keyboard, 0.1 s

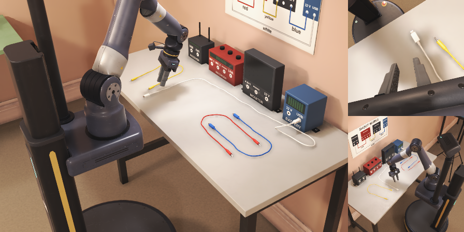R -97 917 1608, -35 93 -13, -32 1 95, 30. Base. Camera 1797, -3 56 83, 100 5 0

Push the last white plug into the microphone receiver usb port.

> a12 w7 q4
